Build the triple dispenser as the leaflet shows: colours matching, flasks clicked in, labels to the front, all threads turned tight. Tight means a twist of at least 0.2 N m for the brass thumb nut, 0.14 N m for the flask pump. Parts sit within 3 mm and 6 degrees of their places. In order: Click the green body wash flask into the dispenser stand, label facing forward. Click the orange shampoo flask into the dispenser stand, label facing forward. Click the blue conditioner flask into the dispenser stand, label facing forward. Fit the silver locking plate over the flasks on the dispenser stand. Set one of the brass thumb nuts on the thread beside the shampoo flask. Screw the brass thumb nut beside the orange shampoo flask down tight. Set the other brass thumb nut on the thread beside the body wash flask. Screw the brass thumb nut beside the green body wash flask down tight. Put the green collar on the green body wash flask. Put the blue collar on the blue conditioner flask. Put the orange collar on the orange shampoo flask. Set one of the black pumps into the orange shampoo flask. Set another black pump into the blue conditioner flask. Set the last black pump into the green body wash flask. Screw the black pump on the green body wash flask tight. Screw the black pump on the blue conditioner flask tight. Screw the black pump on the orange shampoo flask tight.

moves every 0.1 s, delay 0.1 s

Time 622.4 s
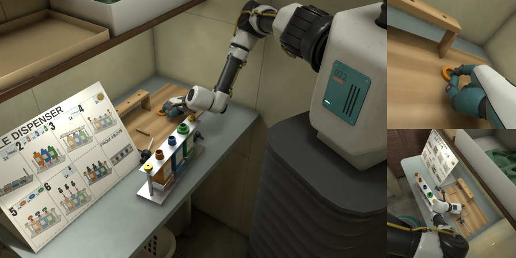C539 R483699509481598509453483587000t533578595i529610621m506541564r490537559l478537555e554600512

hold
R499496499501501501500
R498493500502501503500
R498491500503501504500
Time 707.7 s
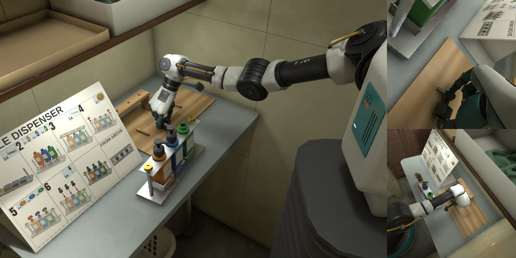C539 R475692498491597524446515417035t515512625i515579626m507545563r490542557l478542551e548623458

Rm500498508r500499506l500499504
Rt500501500m500500506r500500503l500500503
Rm500501504r500500502l500500503
R502496498r500500502
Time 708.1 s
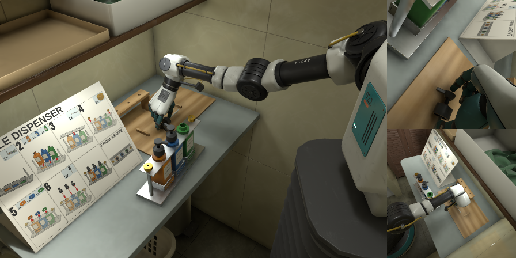C539 R475692498491597524446515417037t515510625i515582626m507543572r490540563l478540556e548623458

R502491496r500500502l500500502
R503486495500501499500r500500502l501500501
R502486495500505499500l501500501
R501489496500509498500r500500501
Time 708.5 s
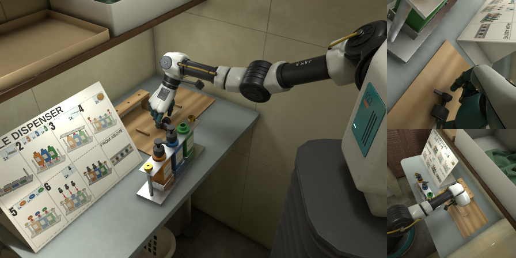C539 R475688497492597524446516418037t515511625i515582626m507544574r490540565l479540559e551625458

R499492497500512498500
R497494498501514498500
R496495498502515498500
R497496498502515498500
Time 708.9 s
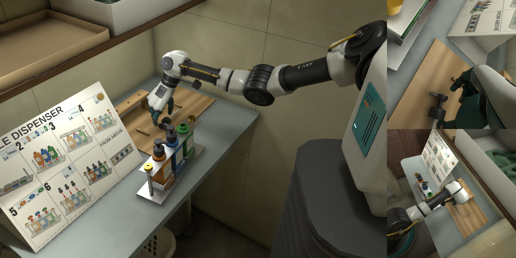C539 R475686496498597525434518427037t515511625i515582626m507544574r490540566l479540559e553628458

R497496498502515498500
R497496499502514499500
R497496499502513499500
R498498500501513498500
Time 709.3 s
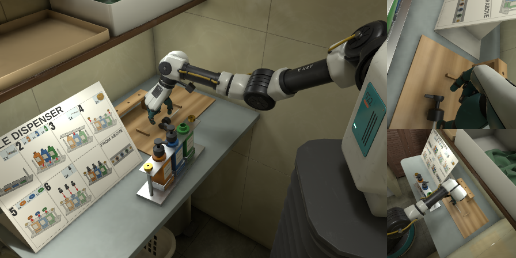C539 R473685496507596527419522445037t515511625i515582626m507544574r490540566l479540559e554630455

R498498500501512498500
R498498500501511498500
R498498499501510498500
R499498499502509498500
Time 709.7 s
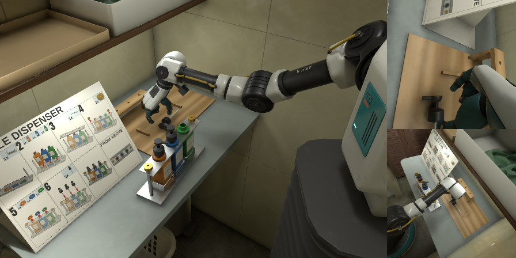C539 R472685497515595526412525460037t515511625i515582626m507544574r490540566l479540559e552630453

R500498499502509498500
R500499500501509498500
R500499500501509498500
R500499499501509498500
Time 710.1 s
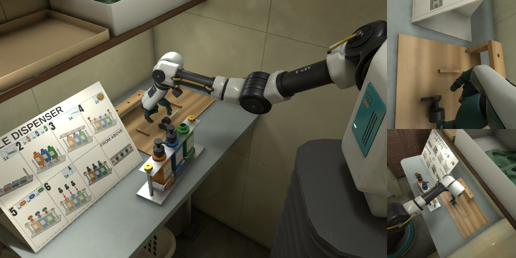C539 R472685497521594525408528471037t515511625i515582626m507544574r490540566l479540559e550630451

R499498499501508498500
R500499499501507498500
R500499499501507499500
R500499499501507499500
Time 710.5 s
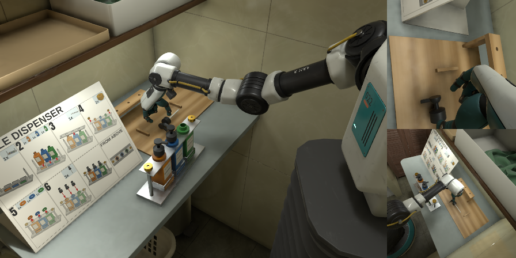C539 R471686497527593523406531484037t515511625i515582626m507544574r490540566l479540559e547629449

R500498499501507499500
R500498499501507498500
R501499499501507498500
R501499499501507499500
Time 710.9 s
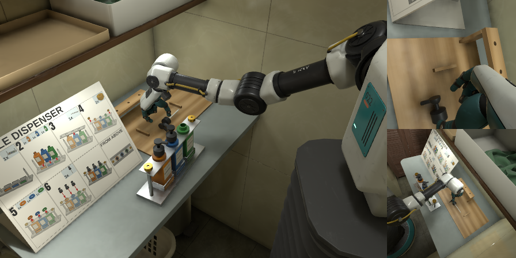C539 R471686497531593521406533494037t515511625i515582626m507544574r490540566l479540559e545628448

R501499500501507499500
R500498500501507499500
R500498499500507499500
R500499498501507499500
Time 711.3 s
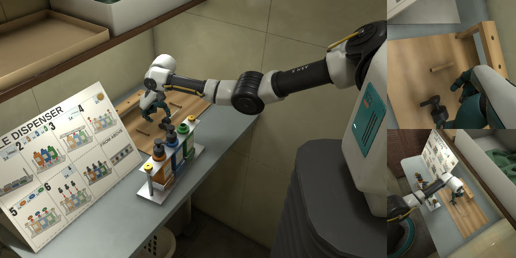C539 R471686498534592519406535503037t515511625i515582626m507544574r490540566l479540559e543627447

R500499498501507499500
R501499499501507499500
R501498500501507499500
R501499499501507499500
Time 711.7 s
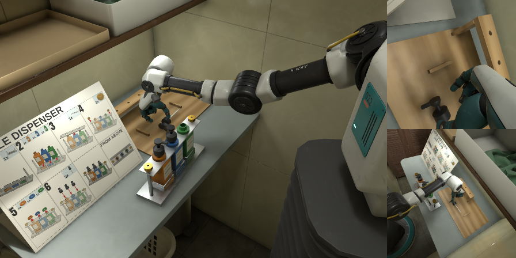C539 R471687497538591516408536513037t515511625i515582626m507544574r490540566l479540559e541626445

R500498499501507499500
R501499498501507499500
R501499498501507499500
R501499498501507499500
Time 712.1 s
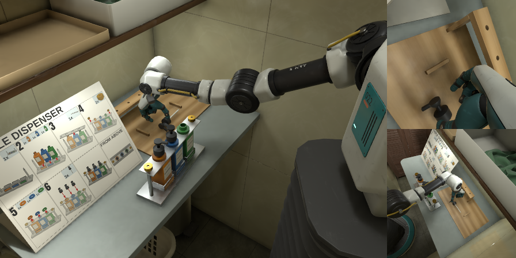C539 R471687498541590513410537523037t515511625i515582626m507544574r490540566l479540559e539624444

R500498499501507500500
R501498499501507500500
R501499500501507500500
R501498499501507500500
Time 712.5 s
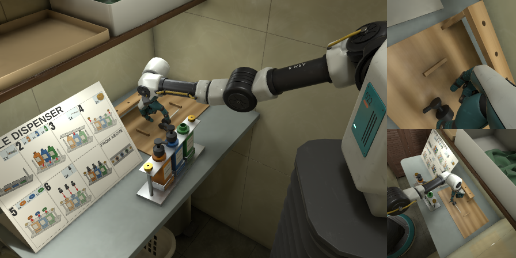C539 R470688497543590509414538533037t515511625i515582626m507544574r490540566l479540559e537622443

R501498499501507499500
R502499498501507499500
R502498498501507500500
R502499498501507500500
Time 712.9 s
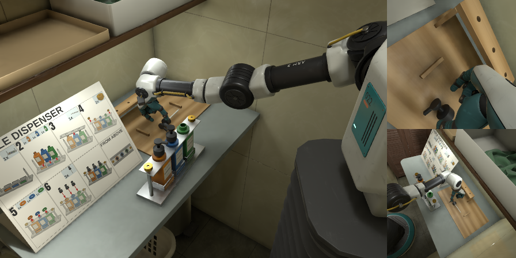C539 R470688497544589505418538542037t515511625i515582626m507544574r490540566l479540559e534619442

R502498499
R502497499501501500500
hold
hold
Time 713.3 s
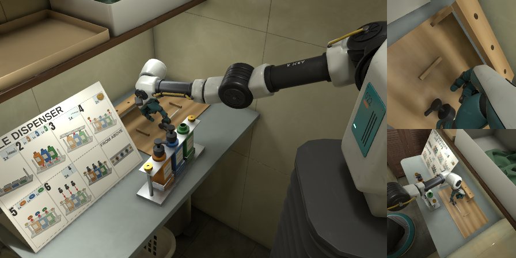C539 R470688498545589504420538547037t515511625i515582626m507544574r490540566l479540559e534618442

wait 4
Rt500508500i500492500
Rt500511500i500488500
Rt500511500i500488500
Rt500510500i500489500
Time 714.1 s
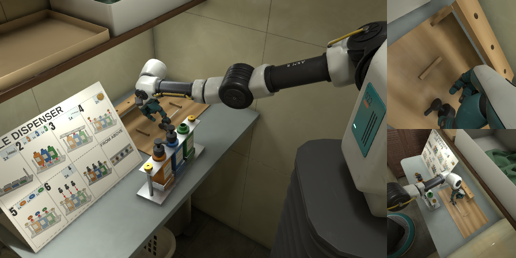C539 R470688498545589504420538547024t515519625i515573626m507544574r490540566l479540559e534619442

Rt500509500i500494500
Rt500504500i500495500
Ri500497499
Rt500502500i500499500
hold
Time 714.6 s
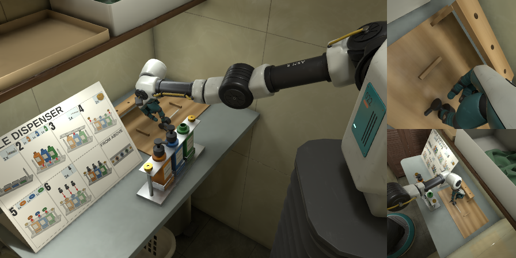C539 R470688498545589504420538547010t515529625i515564626m507544574r490540566l479540559e534619442

hold
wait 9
R505498499
R507499498
R508502499501501500500
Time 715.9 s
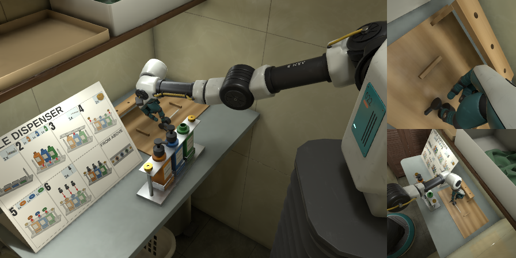C539 R471688498545589504420538547009t515530625i515564626m507544574r490540566l479540559e535620442

R507505499
R507507499500500500500
R506507499
R505506499
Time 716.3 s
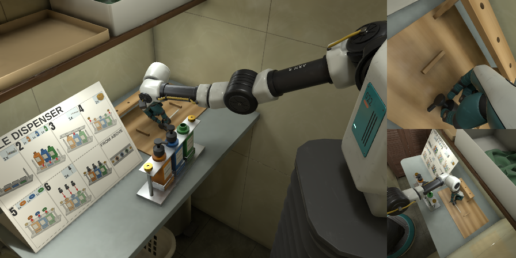C539 R474691498545589505420538547009t515530625i515564626m507544574r490540566l479540559e537623442

R504503499
R503500498
hold
hold
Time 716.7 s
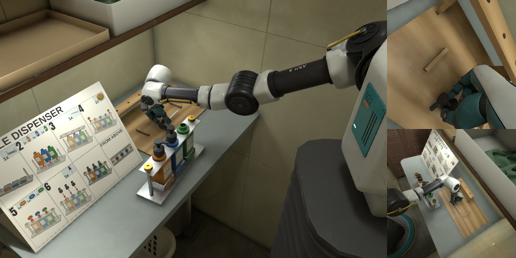C539 R474693498545589504420538547009t515530625i515564626m507544574r490540566l479540559e538624442

hold
Rt500503500i500496500
Rt500506500i501494500
Ri501493500
Rt500506500i501493500
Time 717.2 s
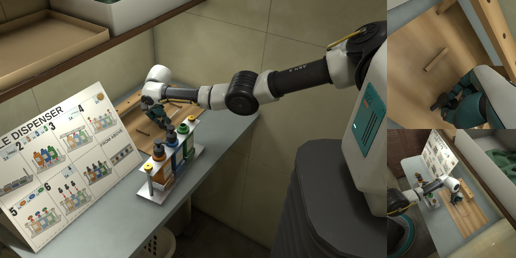C539 R474693498545589504420538547005t515533625i515561626m507544574r490540566l479540559e538624442

Rt500506500i501493500
Rt500502499i500496499
R502498499t501507497i501492497r500500499
Rt501512495i502488495m500500497r500500497l500500498
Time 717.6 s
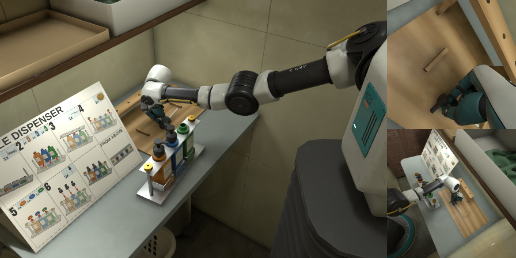C539 R474693498545589505420538547000t515535625i516557627m507544574r490540566l479540559e538624442

Rt501515495i502486495
Ri502487495m500500497r500500497l501500497
Rm500500497r500500497
Rm500500497l501501498
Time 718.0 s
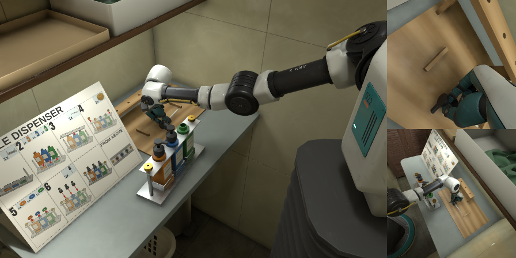C539 R474693498545589504420538547000t515537624i516556626m507544571r490540563l479540557e538625442

Rm500500497r500500497l500500498
hold
R501493499t502513496m500500497r500501497l500500498
R501487499
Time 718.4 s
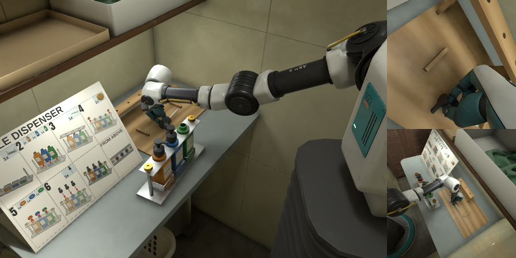C539 R474693498545589505420538547000t515537624i516555626m507544567r490540560l479540554e538625442

R502482498498499502500m500500497r500501498l500501498
R504481498494497505500
R506477496489496509500
R508474492485495511500m500501499r499501499l500501499
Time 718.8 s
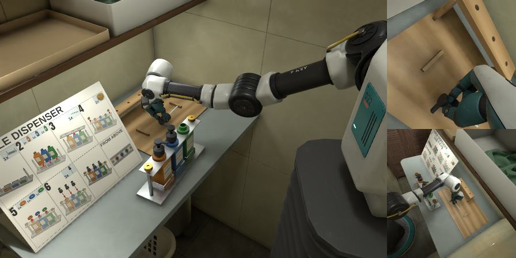C539 R474688497542591502418537545000t515537624i516555626m507544564r490541557l478541552e542628444

R510469486481494513500
R512465481478494514500
R515461476475494514500
R516460474474494513500
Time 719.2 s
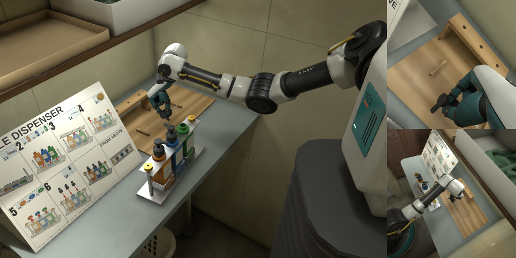C539 R477678493528595485410531531000t515537624i516555626m507545563r490542556l478542551e557633456

R517458472473494512500
R517457471472494510500
R517457471471495509500
R517456471471495508500
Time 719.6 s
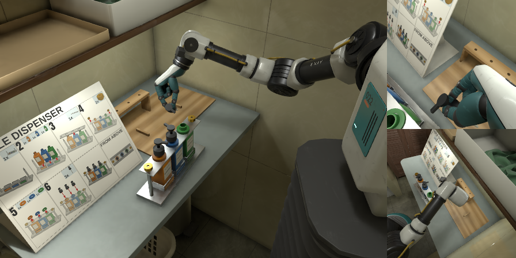C539 R483662481513588454403522513000t515537624i516555626m507545563r490542556l478542551e575627471

R517458472471496506500
R516462475473497505500
R514469479476498504500
R510476484479499502500
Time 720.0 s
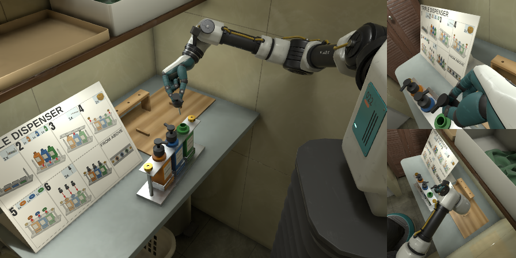C539 R489645468510565425401514499000t515537624i516555626m507545563r490542556l478542551e587616482

R507484489483500501500
R504490492488500501500
R503494494491500501500
R503496495492501501500
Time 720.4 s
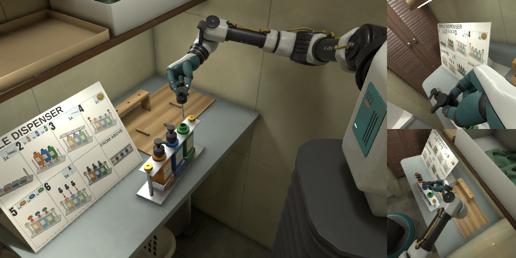C539 R493635461509542410401509494000t515537624i516555626m507545563r490542556l478542551e591612484

R502497496492502501500
R502498497493501501500
R502499497493501501500
R501500497493502501500
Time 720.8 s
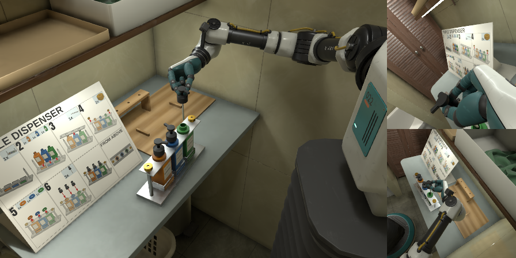C539 R494634459507532405400507495000t515537624i516555626m507545563r490542556l478542551e592612484

hold
R501499499498501500500
R501498499
hold
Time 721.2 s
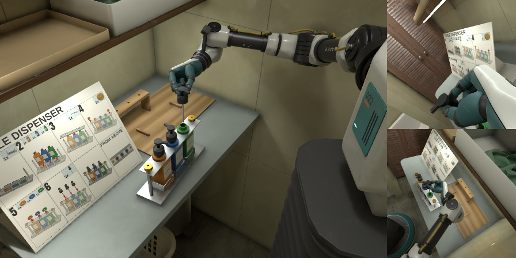C539 R494634459505525403400505496000t515537624i516555626m507545563r490542556l478542551e593613484

hold
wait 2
R499499498
hold
hold
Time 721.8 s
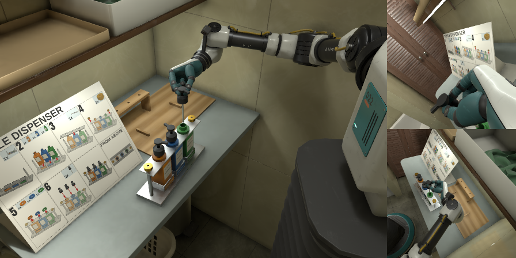C539 R494634459505525403400506497000t515537624i516555626m507545563r490542556l478542551e593613484

R500499499
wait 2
R501501499499500501500
R501505499498500502500
R501510499
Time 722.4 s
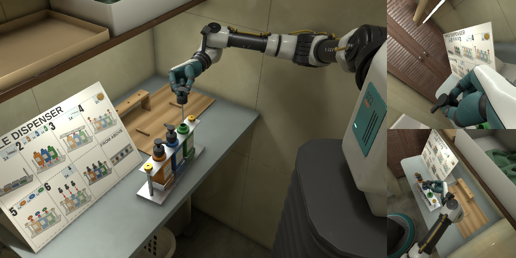C539 R494635459505524403400505497000t515537624i516555626m507545563r490542556l478542551e592613484

R500514498
R500518499
R500521498
R501523499
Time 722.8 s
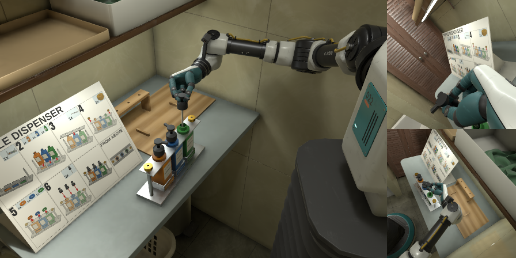C539 R494640459504523403400504497000t515537624i516555626m507545563r490542556l478542551e591618481

R500522498
R500521499
R500518499
R501514499
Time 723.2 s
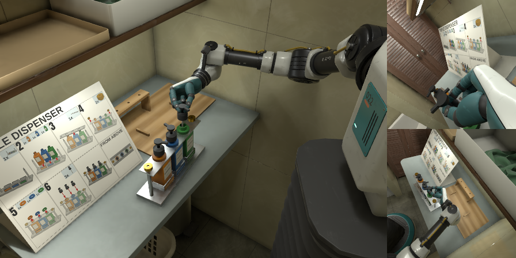C539 R494651459504523403400504497000t515537624i516555626m507545563r490542556l478542551e589624477

R501509498
R500504499
R500500498
hold
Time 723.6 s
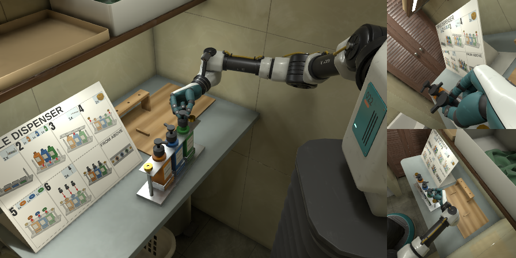C539 R494656459504523403400504497000t515537624i516555626m507545563r490542556l478542551e587627475

hold
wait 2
R501498500
hold
hold
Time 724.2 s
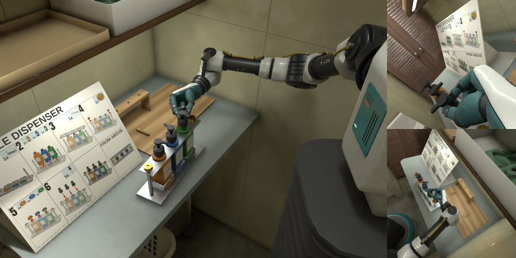C539 R494656459504523403400504497000t515537624i516555626m507545563r490542556l478542551e587627475

hold
hold
R500498498
R500498498501500499500
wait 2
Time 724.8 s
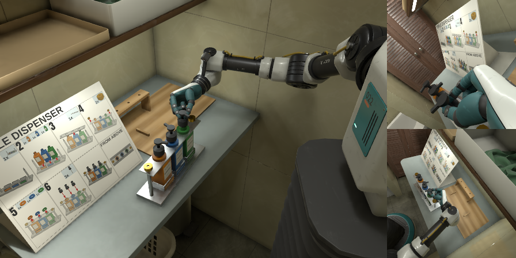C539 R494656459504523403400504497000t515537624i516555626m507545563r490542556l478542551e587626475

R501500498
hold
R500500498
R500500499
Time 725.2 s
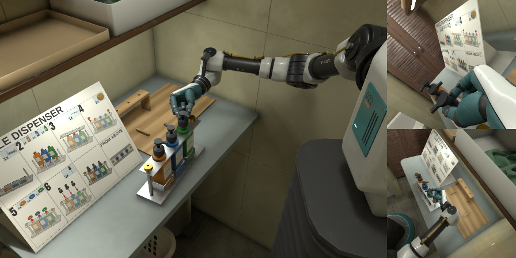C539 R494656459504524403400505497000t515537624i516555626m507545563r490542556l478542551e588626475

R500501499
R501501499
R501502499
R501503499
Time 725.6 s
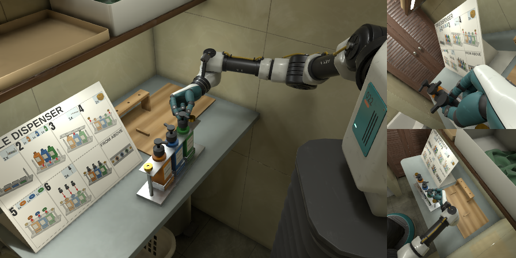C539 R494657459504524403400505497000t515537624i516555626m507545563r490542556l478542551e587627475

R500503499
R500502498
R500498499
R500498499
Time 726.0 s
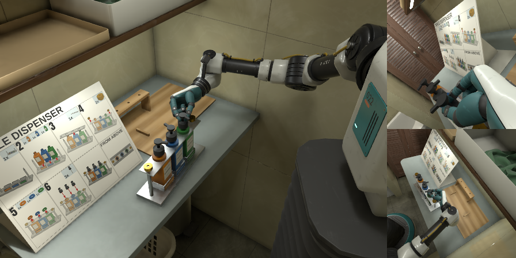C539 R494658459504524403400505497000t516536625i516555626m507545563r490542556l478542551e587628474

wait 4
Rt502513496i502488496r500501500
Rt501506498i501494498
Rt500499500i500501500r500499500
Rt500498500i500502500r500499500
Rt500496500i499504500
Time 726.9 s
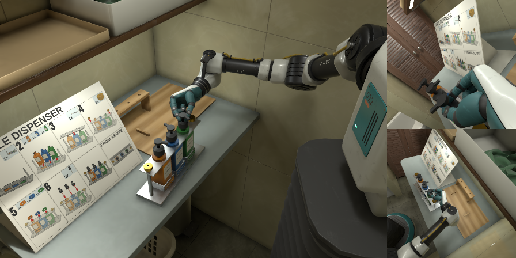C539 R494658459504524403400505497001t515535625i516556626m507545563r490542556l478542551e587628474

Rt500493500i499508500m500499503r500499502l500499502
Rt500493500i499508500r500499504l500499503
Rt500498500i500504500m500499507l501497504
Rm499500505r500500506l501499505
